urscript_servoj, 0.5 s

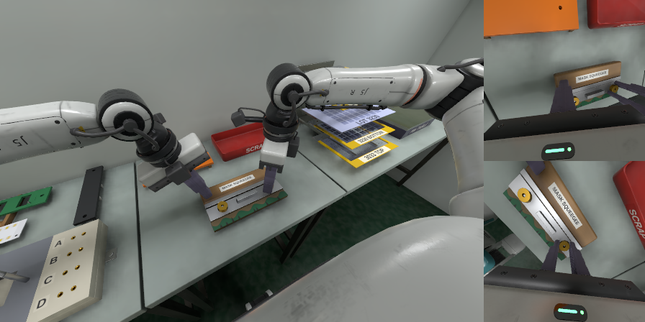R joints 106 58 -97 125 -80 90 -160, 362 -226 48, 0 0 -100, 73 -69 0, 26. L joints 101 17 -96 99 -77 67 -98, 414 -61 44, 1 -32 -95, 3 -95 32, 0. Torso joints 230. Base. Camera 143 -36 403, 65 -32 -69, -44 -90 0
servoj([1.8454, 1.0115, -1.6951, 2.1808, -1.3893, 1.5782, -2.7928]) # right
rq_move(204) # right
servoj([1.7637, 0.2980, -1.6800, 1.7323, -1.3517, 1.1709, -1.7052]) # left
rq_move(255) # left
set_torso([0.230])
set_base([0.000, 0.000, 0.0000])

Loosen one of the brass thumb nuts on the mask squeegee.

servoj([1.8413, 1.0128, -1.6923, 2.1816, -1.3920, 1.5786, -2.8187]) # right
rq_move(182) # right
servoj([1.7573, 0.2954, -1.6860, 1.7297, -1.3562, 1.1674, -1.7055]) # left
set_base([0.000, 0.000, -0.0001])
